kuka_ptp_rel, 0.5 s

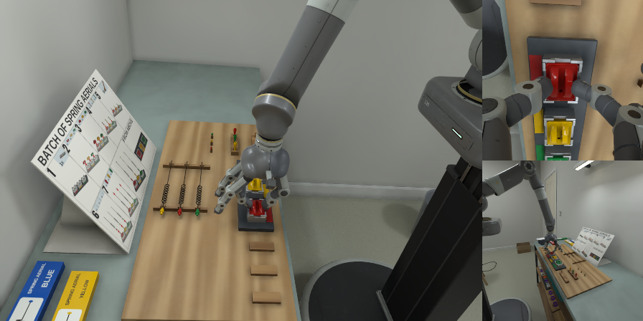R joints -8 49 -8 115 16 18 -18, 536 10 70, 4 0 -100, 100 -6 4, 20, tips 0 -23 175, 30 96 176, 0 20 176, -30 96 176. Torso joints 917. Base. Camera 686 673 708, -12 -79 -60, -99 9 8

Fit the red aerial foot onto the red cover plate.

PTP_REL {A1 -0.33, A2 -1.41, A3 -0.39, A4 0.72, A5 -0.40, A6 0.76, A7 0.01}
GRIP(26.7)
SET_thumb({thumb_x 0.0, thumb_y -16.1, thumb_z 3.7})
SET_index({index_x 0.0, index_y 1.1, index_z -0.6})
SET_middle({middle_x 0.0, middle_y 21.4, middle_z 6.5})
SET_ring({ring_x 0.0, ring_y 1.5, ring_z -1.2})
